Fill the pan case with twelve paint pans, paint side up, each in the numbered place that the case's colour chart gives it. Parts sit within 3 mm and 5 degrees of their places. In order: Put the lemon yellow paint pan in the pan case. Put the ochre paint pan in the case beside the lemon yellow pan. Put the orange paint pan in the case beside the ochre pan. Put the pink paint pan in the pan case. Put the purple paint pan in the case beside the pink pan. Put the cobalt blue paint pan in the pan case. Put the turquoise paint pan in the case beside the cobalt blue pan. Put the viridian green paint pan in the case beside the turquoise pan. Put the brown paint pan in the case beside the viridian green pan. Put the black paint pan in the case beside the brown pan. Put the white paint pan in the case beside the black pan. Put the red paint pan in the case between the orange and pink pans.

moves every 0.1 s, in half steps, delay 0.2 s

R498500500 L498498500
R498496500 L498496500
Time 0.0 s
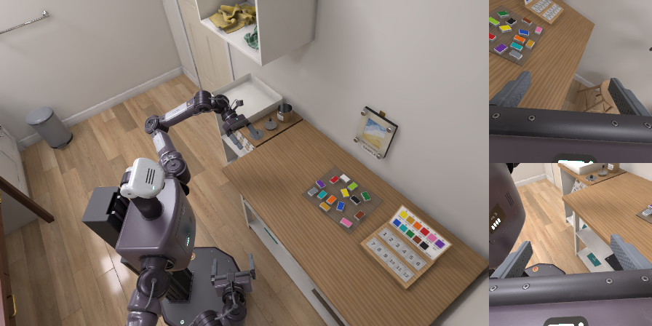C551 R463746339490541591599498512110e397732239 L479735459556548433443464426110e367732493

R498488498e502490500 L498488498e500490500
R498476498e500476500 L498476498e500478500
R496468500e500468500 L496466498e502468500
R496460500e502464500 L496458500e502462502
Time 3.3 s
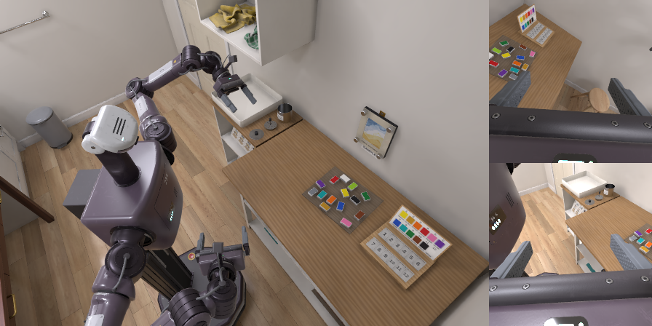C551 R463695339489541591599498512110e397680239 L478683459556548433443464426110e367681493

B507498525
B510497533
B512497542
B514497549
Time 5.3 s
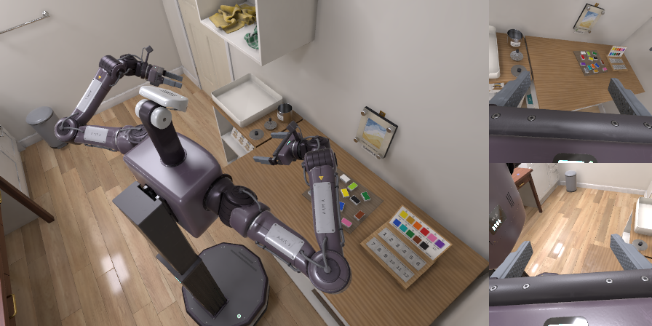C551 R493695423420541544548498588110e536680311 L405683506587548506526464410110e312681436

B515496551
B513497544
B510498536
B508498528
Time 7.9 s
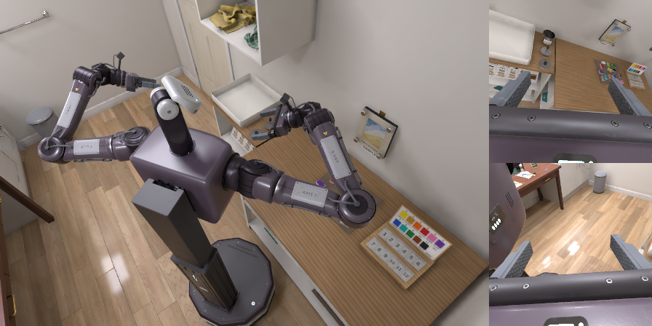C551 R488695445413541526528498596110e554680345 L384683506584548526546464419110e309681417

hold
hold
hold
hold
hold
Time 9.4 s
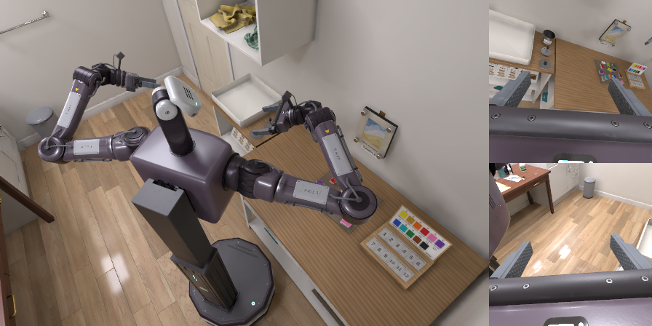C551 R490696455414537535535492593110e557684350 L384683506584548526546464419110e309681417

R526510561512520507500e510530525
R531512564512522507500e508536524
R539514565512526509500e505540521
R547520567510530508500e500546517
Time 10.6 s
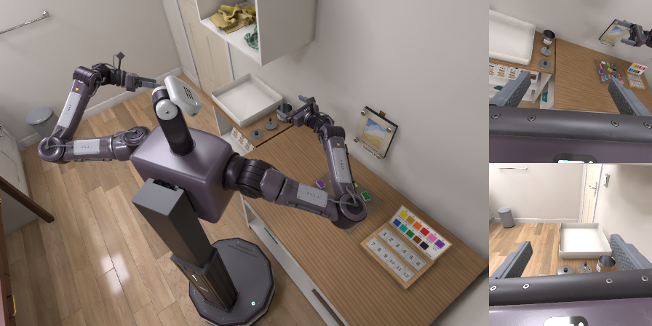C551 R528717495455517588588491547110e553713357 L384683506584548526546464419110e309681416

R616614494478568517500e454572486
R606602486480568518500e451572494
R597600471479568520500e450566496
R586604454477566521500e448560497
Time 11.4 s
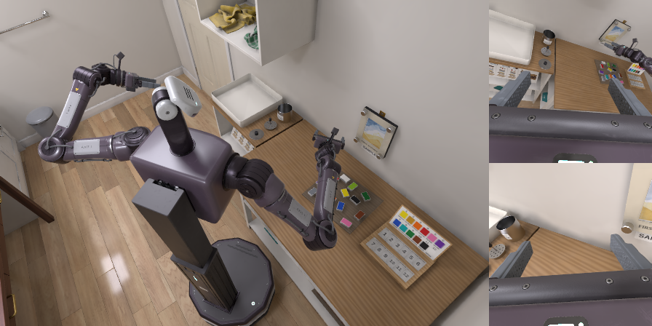C551 R573766483535547581587515453110e532739351 L384683506584548526546464419110e309681417

R526588405471552519500e452534501
R528564410476550517500e461526506
R532542418480546514500e470522510
R531526426482540512500e478518513
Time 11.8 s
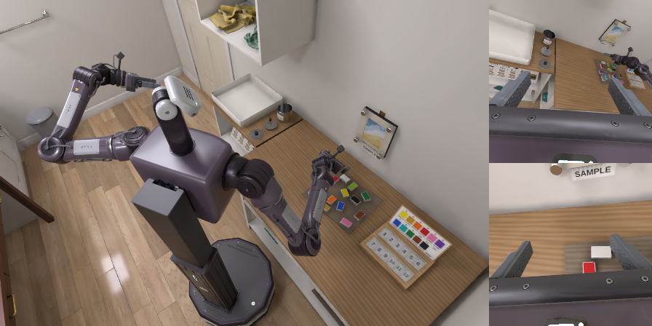C551 R581788462553568550558513420110e521747350 L384683506584548526546464419110e309681417

R523518434485536511500e483514515
R516514442486532509500e487510512
R509514450487526510500
R503510458490520509500
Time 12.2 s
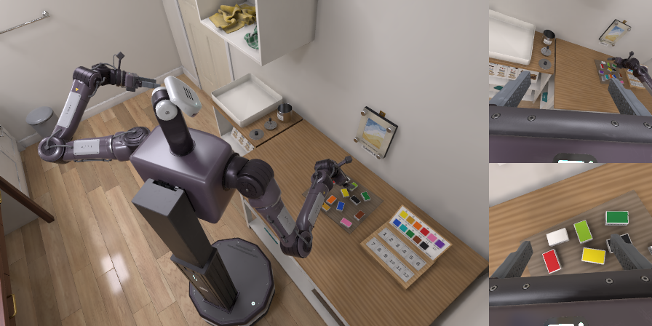C551 R587794446557579523531506405110e516750352 L384683506584548526546464419110e309681417

R500508468493516506500
R500504478496510505500
R500502489497506503500
R501500496
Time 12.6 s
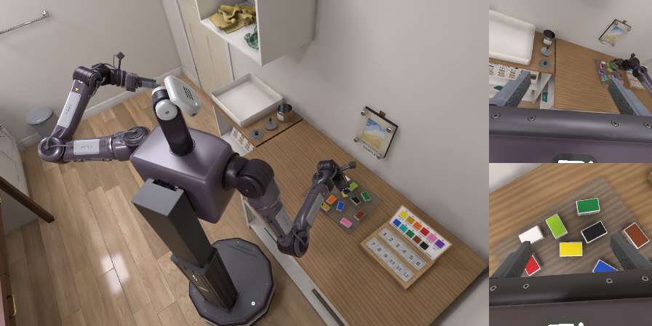C551 R587797438555583510517501401110e514751353 L384683506584548526546464419110e309681417

R501500498
hold
hold
hold
hold
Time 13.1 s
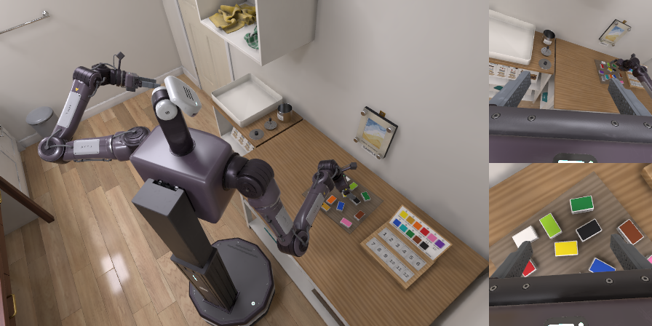C551 R588797437554584508515500401110e515751354 L384683506584548526546464419110e309681417

hold
R500498496
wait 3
R500506500500500500460
R501512503500500500460
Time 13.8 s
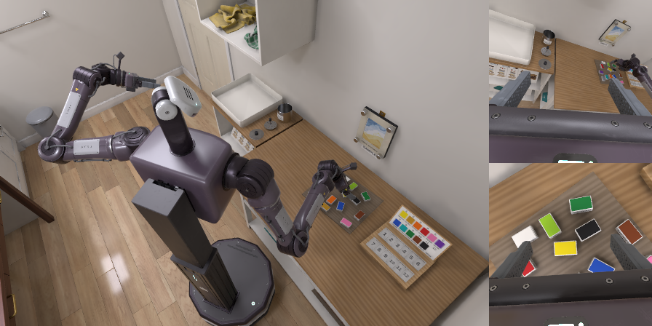C551 R587797437554584508515500401110e514751353 L384683506584548526546464419110e309681417

R502522505501500498460
R501532509
R501536509502500501460
R499534508502500501468e502504511
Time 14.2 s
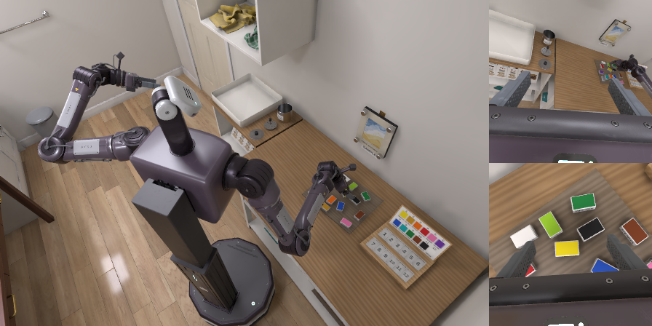C551 R588802439555583508515500401086e517750354 L384683506584548526546464419110e309681417

R500526506
R501518503
R500520500
R499524497
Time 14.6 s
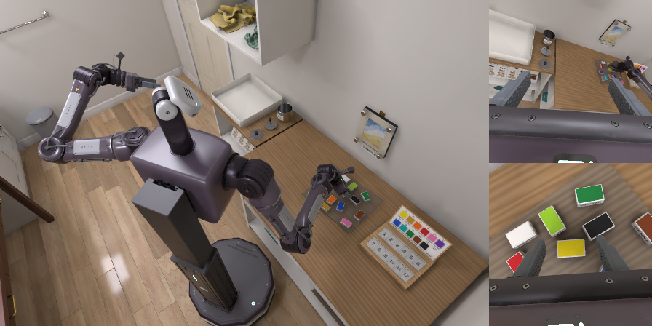C551 R588808441554583509515500401059e518750355 L384683506584548526546464419110e309681417

R501518498
R501512498500500500485
hold
R498504499
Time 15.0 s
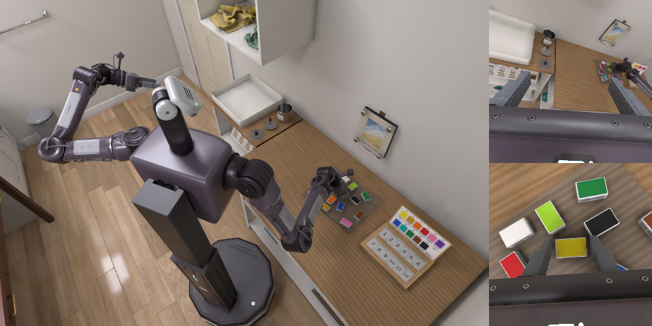C551 R588812441555583509515500401045e518750356 L384683506584548526546464419110e309681417

hold
R499504497500500500493
R499504497500500500504
hold
hold
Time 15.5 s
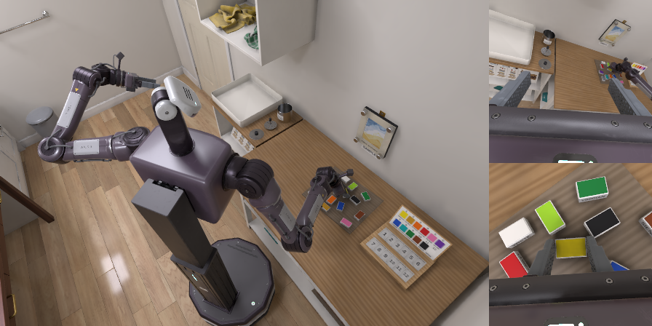C551 R588812441555583509515501401044e518750356 L384683506584548526546464419110e309681417

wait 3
R501484498
R501466496499502502500
R508450484500510500500
R517446468500518500500
R533452442500532500500
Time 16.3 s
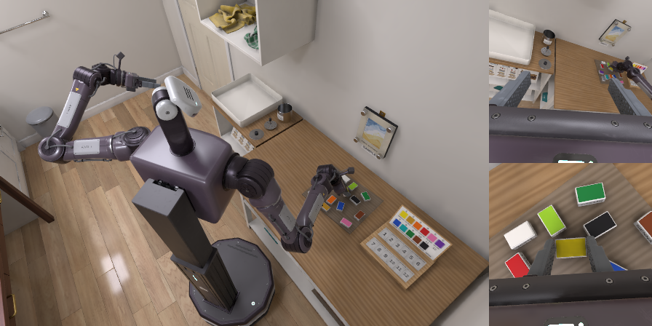C551 R588806439555583507512500401044e518750355 L384683506584548526546464419110e309681417

R544466420500544500500
R553480409500550500500
R557492402500552500500
R556498400498552499500
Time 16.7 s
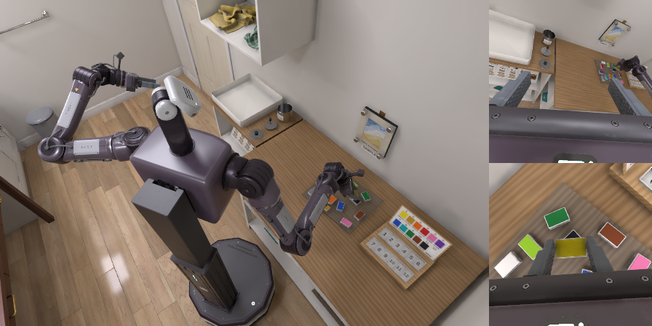C551 R597798424554584491482501402044e518750354 L384683506584548526546464419110e309681417

R554498399498552499500
R554498401500550500500
R552502404500550500500
R547506411500550500500
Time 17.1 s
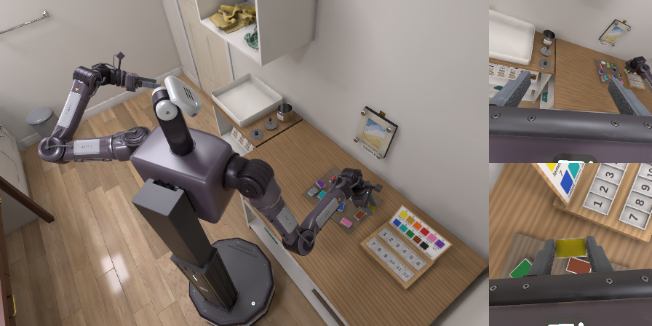C551 R610798402546584470446500416044e520749355 L384683506584548526546464419110e309681417

R540508425500546500500
R525512447500534500500
R515512467498522499500
R507508483498512499500
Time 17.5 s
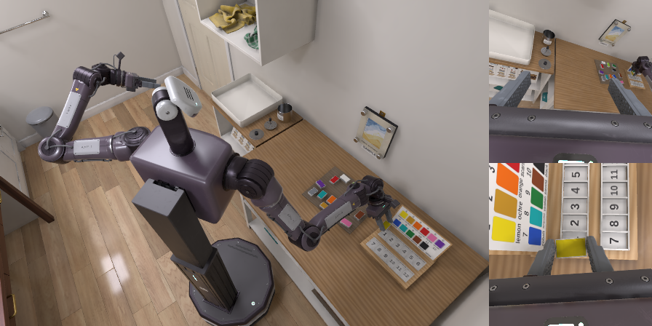C551 R618800386533584457421500439044e526747359 L384683506584548526546464419110e309681417

hold
hold
hold
hold
R496512499
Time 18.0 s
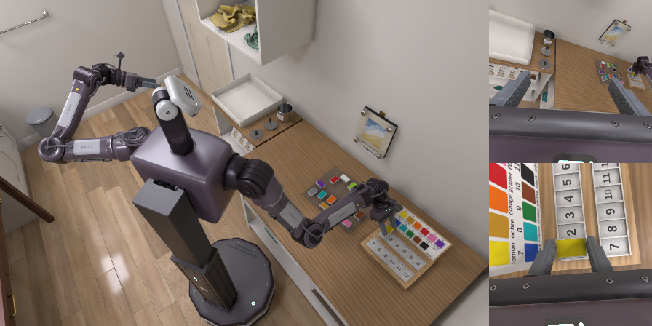C551 R619802384531583455418500443044e527746360 L384683506584548526546464419110e309681417

R496526500
R497528501
R498522499
R498518499
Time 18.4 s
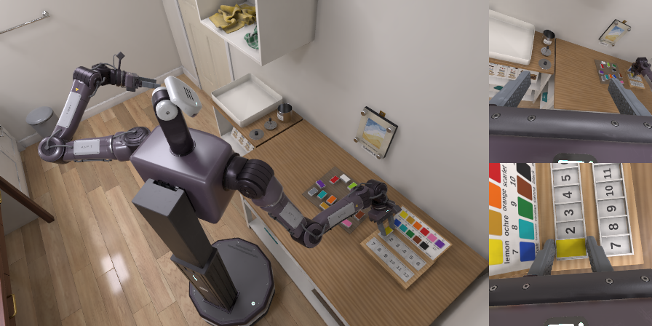C551 R619806384531583454418500443044e527747361 L384683506584548526546464419110e309681417

R499514497500498500510
R499508497
hold
R500500500
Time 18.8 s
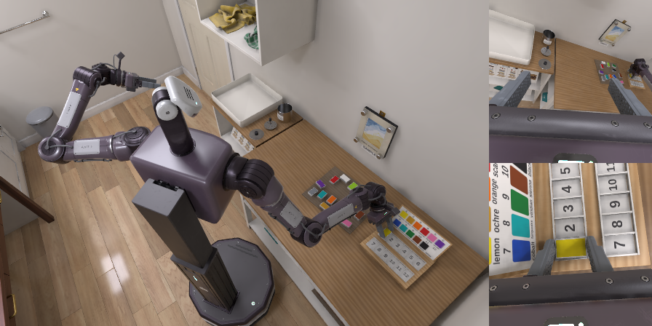C551 R619809384532583455418499442050e527747361 L384683506584548526546464419110e309681417

R500500500
hold
hold
hold
hold
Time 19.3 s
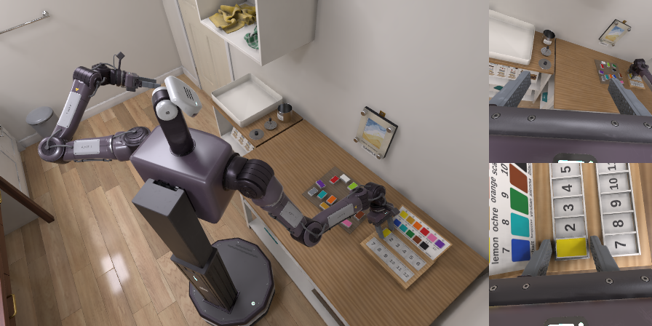C551 R619809385532583455418500442054e527747361 L384683506584548526546464419110e309681417

R499484497
R496468499
R489460506502490501500
R477462515502476501500
R454470529500458500500
R436478544500444500500
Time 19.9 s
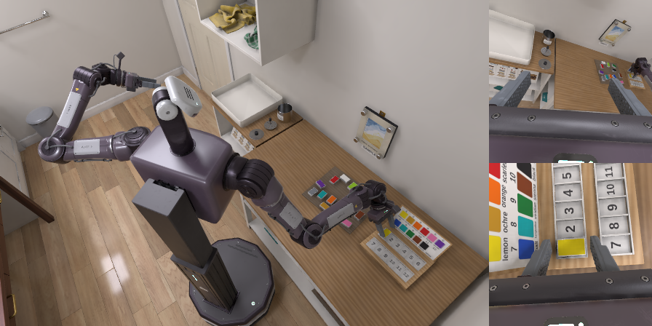C551 R617803386534584457422500438054e524747357 L384683506584548526546464419110e309681417

R424486552500438500500e431512452
R419494554500436500500
R418500556501436503500
R418500556501436503500
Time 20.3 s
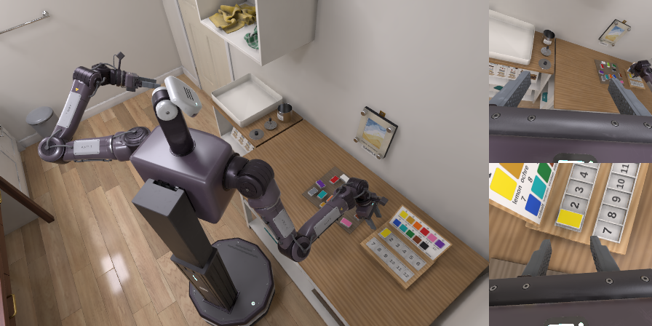C551 R603799396549584475454500411054e509750346 L384683506584548526546464419110e309681417

R416500557500438500500
R414502557499438502500
R414504557501436503500
R414504555501436503500e452492479
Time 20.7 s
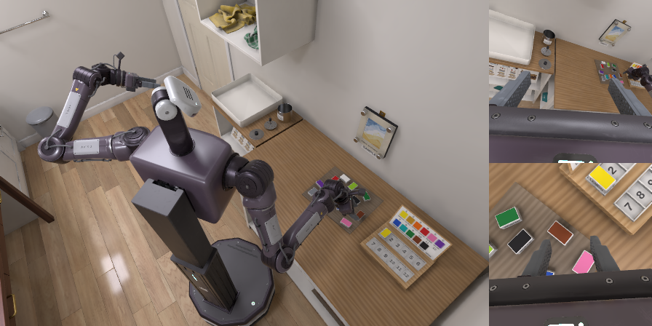C551 R584799409554584500501499400054e497748337 L384683506584548526546464419110e309681417

R420508551499438502500e461494485
R431510544501442503500e475494488
R452514531501456503500e491494490
R471516514499472502500e498496493
